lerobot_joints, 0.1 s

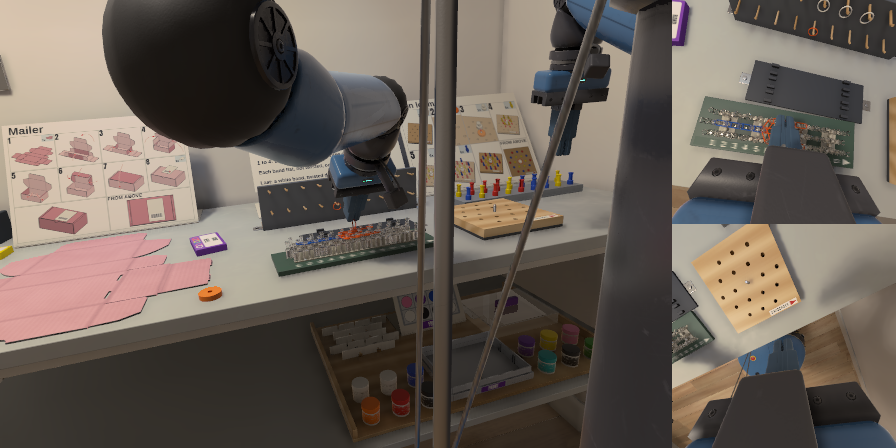R joints -5 -2 119 -1 -109 5, 435 -187 163, 14 0 -99, 0 -100 0, 2. L joints -22 -19 110 -27 -63 47, 428 173 78, 59 20 -78, 32 -95 0, 1. Torso joints 755. Base. Camera -223 172 250, 96 4 -28, 2 -100 -8
{"right_j1.pos": -5.2, "right_j2.pos": -2.1, "right_j3.pos": 118.7, "right_j4.pos": -0.9, "right_j5.pos": -108.6, "right_j6.pos": 4.6, "right_grip.pos": 2, "left_j1.pos": -21.9, "left_j2.pos": -19.3, "left_j3.pos": 110.4, "left_j4.pos": -26.9, "left_j5.pos": -62.8, "left_j6.pos": 46.9, "left_grip.pos": 1, "t1.pos": 755.1, "forward.pos": 0.0, "left.pos": 0.0, "turn_left.pos": 0.0}

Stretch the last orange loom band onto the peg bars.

{"right_j1.pos": -5.2, "right_j2.pos": -2.1, "right_j3.pos": 118.7, "right_j4.pos": -0.9, "right_j5.pos": -108.6, "right_j6.pos": 4.6, "right_grip.pos": 6, "left_j1.pos": -22.0, "left_j2.pos": -19.5, "left_j3.pos": 108.9, "left_j4.pos": -27.6, "left_j5.pos": -60.6, "left_j6.pos": 47.7, "left_grip.pos": 5, "t1.pos": 755.0, "forward.pos": 0.0, "left.pos": 0.0, "turn_left.pos": 0.0}
